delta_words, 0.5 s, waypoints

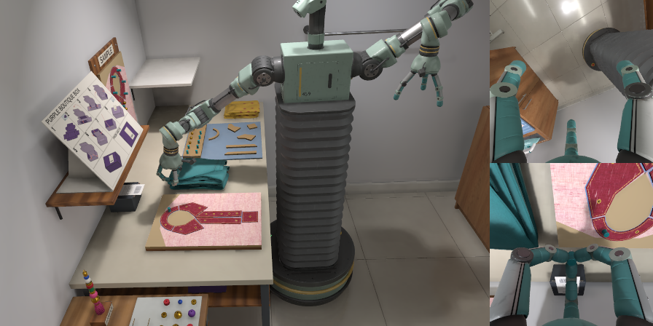R -364 954 1335, -16 99 1, -51 -7 -86, 7, tips 0 -13 131, 12 6 132, -7 4 130. L 596 592 1297, 0 100 0, -100 0 -1, 142, tips 0 82 147, 71 -41 147, -71 -41 147. Base. Camera 1073, -3 55 84, 100 5 0

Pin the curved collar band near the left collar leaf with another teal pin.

R left 12 down 47 near 149 tipright 3 close 7t501514488i481488482m514491488 L right 0 tipaway 0 B500500500
